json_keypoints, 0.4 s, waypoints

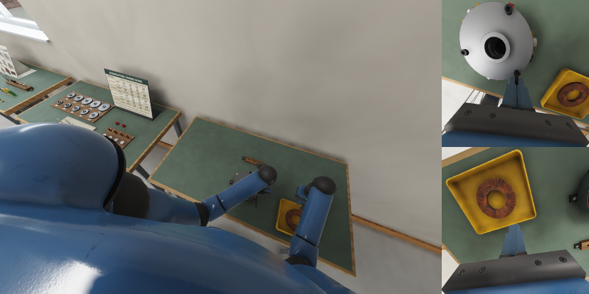R 449 -258 976, 0 0 -100, 11 99 0, 0. L 402 -44 985, 0 0 -100, 22 -98 0, 6. Base. Camera 96 28 1759, 53 23 -82, 40 -92 0
{"right": {"points": [449.0, -258.6, 1096.5, 447.8, -268.0, 976.4, 450.0, -248.2, 976.5]}, "left": {"points": [402.3, -43.4, 1104.9, 405.1, -56.2, 985.0, 399.6, -31.1, 984.9]}, "base": [0.0, 0.0, 0.000]}

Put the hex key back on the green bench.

{"right": {"points": [448.9, -257.5, 1096.5, 447.6, -267.8, 976.5, 450.2, -247.9, 976.5]}, "left": {"points": [409.9, -44.6, 1122.0, 409.4, -58.5, 1002.3, 402.8, -39.4, 1001.8]}}
